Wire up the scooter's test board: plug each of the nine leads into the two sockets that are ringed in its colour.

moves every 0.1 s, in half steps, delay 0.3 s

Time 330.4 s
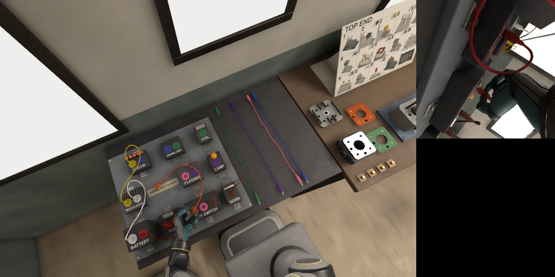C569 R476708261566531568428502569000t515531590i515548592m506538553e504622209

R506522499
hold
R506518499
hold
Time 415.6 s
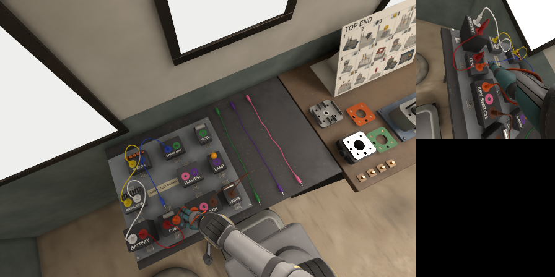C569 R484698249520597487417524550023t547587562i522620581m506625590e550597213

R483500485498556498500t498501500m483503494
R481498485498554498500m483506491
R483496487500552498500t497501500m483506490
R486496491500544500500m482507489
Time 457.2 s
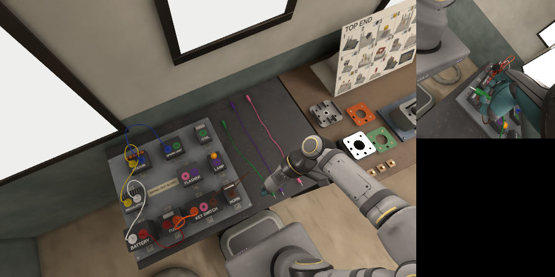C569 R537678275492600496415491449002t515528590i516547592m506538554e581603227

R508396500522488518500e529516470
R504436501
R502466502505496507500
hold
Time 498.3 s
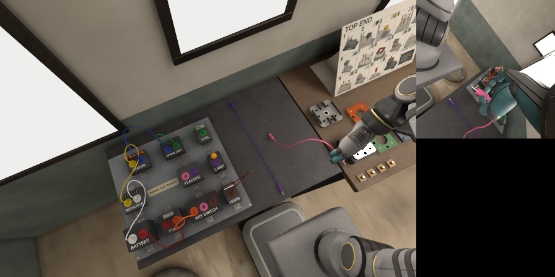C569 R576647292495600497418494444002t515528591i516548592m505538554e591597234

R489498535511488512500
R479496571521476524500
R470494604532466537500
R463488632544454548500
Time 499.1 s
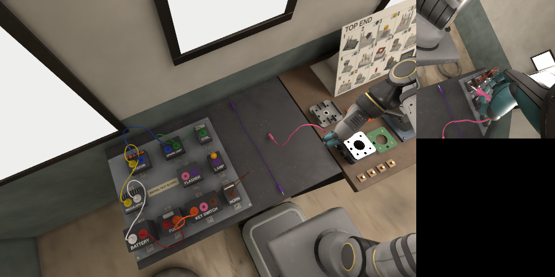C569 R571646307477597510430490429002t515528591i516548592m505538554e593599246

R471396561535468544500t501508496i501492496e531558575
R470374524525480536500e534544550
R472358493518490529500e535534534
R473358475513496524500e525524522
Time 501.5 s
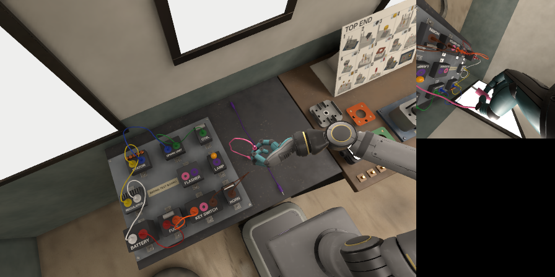C569 R520655299428546552441498419001t516528590i515547592m505538553e633619255

R393624401494548489500e308508603
R399610400494546489500e283514578
R412592407494544489500e287520546
R427572421496538491500e310524517
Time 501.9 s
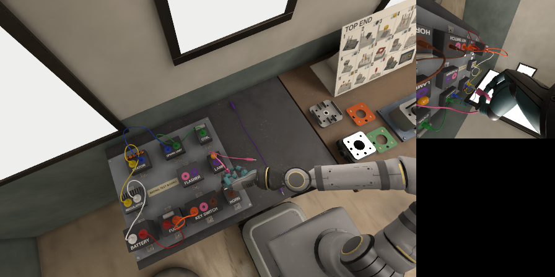C569 R501677287446552566422498438001t516528590i515547592m505538553e619620271

R450550441496528493500
R468532462497518495500
R484516481
R494508491500504498500t500506498i501494497
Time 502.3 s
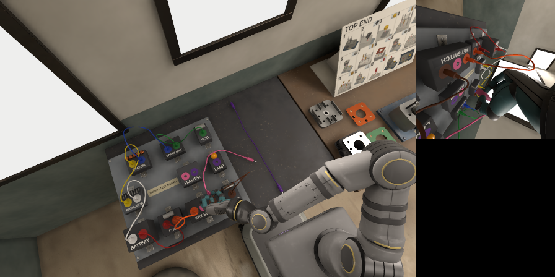C569 R487692273466556575409501458001t516528590i515547592m505538553e586623281

Rt500504499i501496498
hold
Rt500504498m500500501
hold
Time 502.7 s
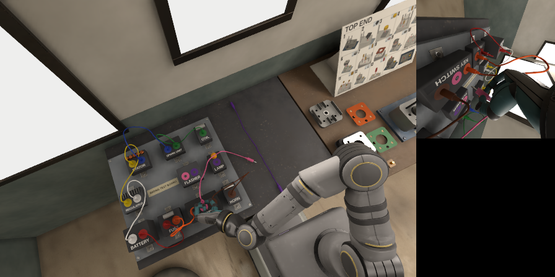C569 R483696268473558577406502466001t516528590i515547592m505538553e575625280

hold
hold
hold
hold
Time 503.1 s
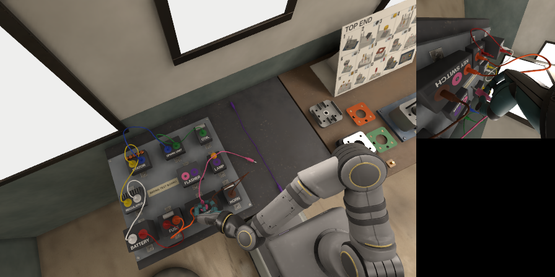C569 R483697267474558577406503466002t515528591i516547592m505538553e574625280

R502498502
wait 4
R500506500507502505500
R499512496518504511500
R498522492532506518500e436536498
R498530488543508524500e413550493
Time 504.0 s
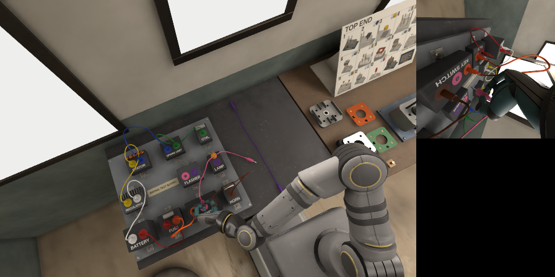C569 R483697268474558577406503466002t515528590i516547592m505538554e574625280

R498534488542506524500
R500536488533504520500t500505498i501495498
R500532492519502513500t500506497i501494497
R501528496t500505498i500495498
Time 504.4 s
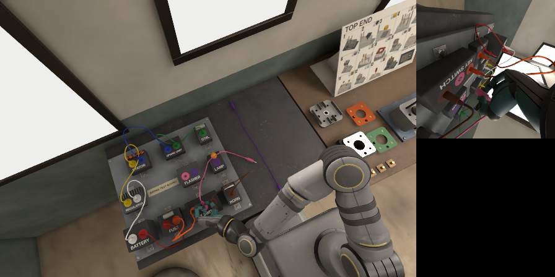C569 R483699267472544585405500469002t515528590i516547592m505538554e566629280

R502520500
R502514502
hold
hold
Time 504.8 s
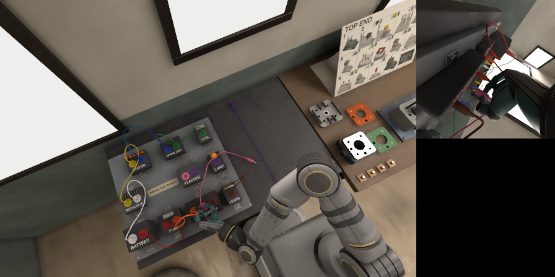C569 R482704266470529591405496470002t515528590i516547592m505538554e556636278

hold
hold
hold
hold
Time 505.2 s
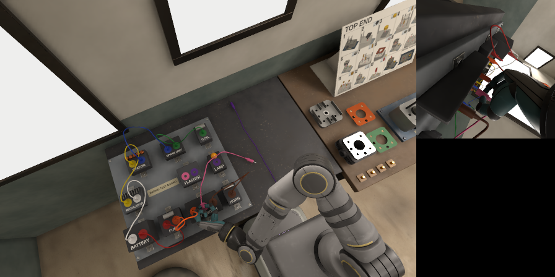C569 R482706266470528591405496470002t515528590i515547592m505538554e555637278

hold
hold
R504502501i501494497m500500501
R507504503t501510496i502490494
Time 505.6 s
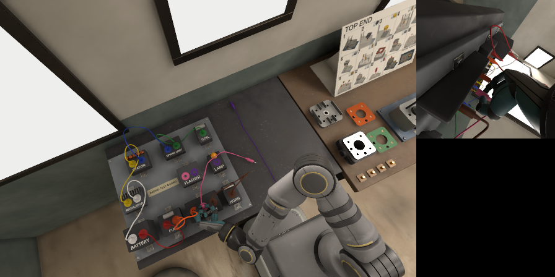C569 R482706266470529591405496470002t515528590i515547592m505538554e555637278

R509510502t502513494i503487492
R507512503m500500499
R505516503t502515492i504485490
R505518503t502517490i504483488
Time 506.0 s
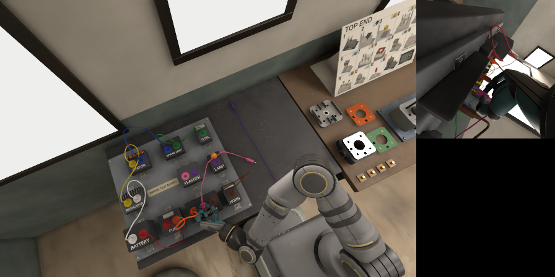C569 R483706266470529591405496470001t515529590i515547592m505538554e555638278

R505520503t503519488i505481485m500500499
R505524503t504521486i505479483
R505524503t505522485i506477481
R505524503t505523483i506476479
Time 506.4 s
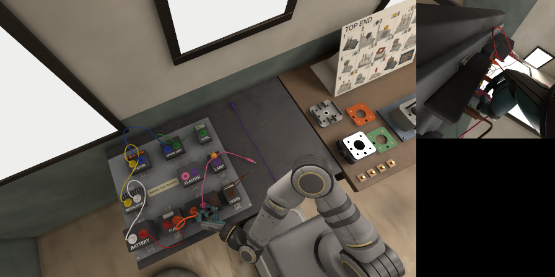C569 R483708266470528591405495470000t514530590i515548592m506538553e555639278

Ri506476480
Rt506523483
hold
hold
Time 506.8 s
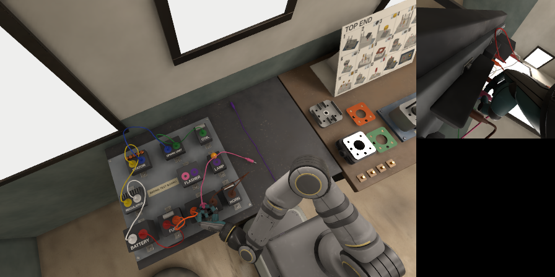C569 R483710266470528591405495470000t512531590i515548592m506538553e554640278

hold
R502504502t504512493i503486491e500508502
R500496500t501500500i500499500
R498496500t500499500i500501500
R498496500t500498500i500501500
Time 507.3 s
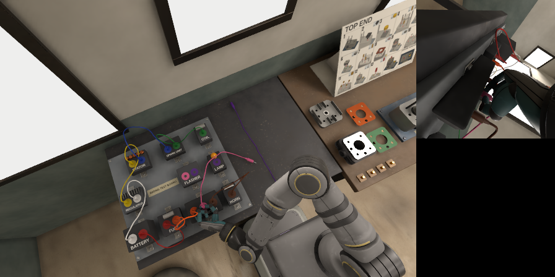C569 R483710266470528591405494470000t510531589i515548592m506538553e553641278

R500494498t500498499i500501499
R503490493t501498499i500502499
R505482485498500498500t502496500i499505499m500499503
R509472476493500497500t503497501m500499506
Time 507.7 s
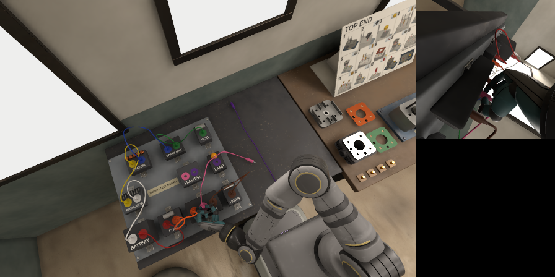C569 R483710265470529591405496470002t510528590i515550593m506538553e554641278

R512454469487500496500t503499501i500502500m500499507
R515434464481500496500e537458503
R514420469478500504500m500500504e548456507
R516414476482500514500t501498501i500501500e548460507
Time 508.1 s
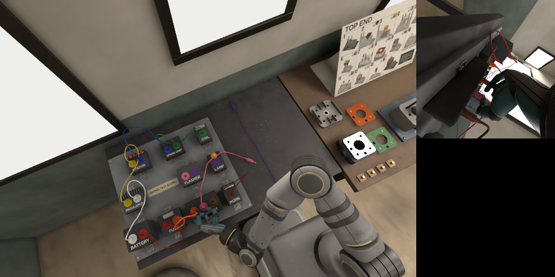C569 R483707262471531590405496470007t512525590i515554592m506537557e554639278

R514418489494500532500e531472502
R514428499506500550500t501499500e512486500
R516436511512498563500e500498500
R520444520514492571500
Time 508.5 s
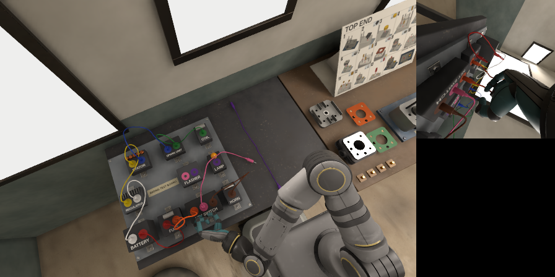C569 R485695257469539587405490471008t514525591i515554592m506536562e561632278

R529446531510482573500
R534450540508472572500
R541454553505460566500
R547462560501450559500
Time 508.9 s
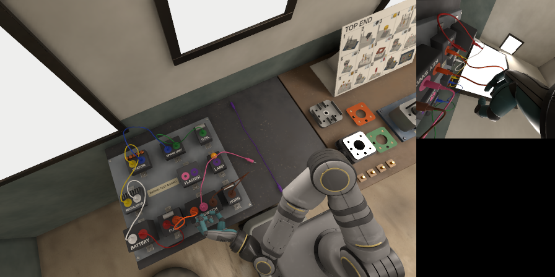C569 R487684259457522588414461468008t515524590i515555592m506536562e562631279

R552470567501440549500
R555478571501432538500
R557486572503426526500
R558492574505422515500
